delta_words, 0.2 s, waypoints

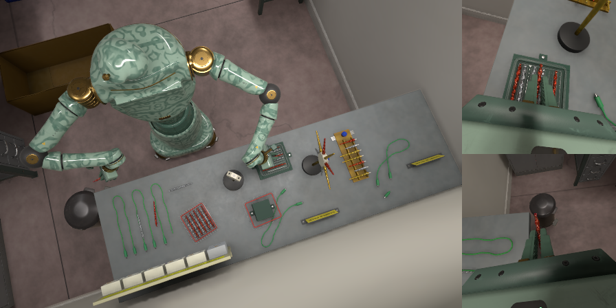R -618 1373 155, -57 77 -31, -46 1 89, 8. L 235 1402 263, 64 75 18, 29 -1 -96, 9. Base. Camera 1463, 1 98 19, 100 -1 0

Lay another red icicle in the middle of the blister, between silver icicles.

R right 0 close 3 L right 4 down 19 away 1 tipaway 1 close 2 B500500500
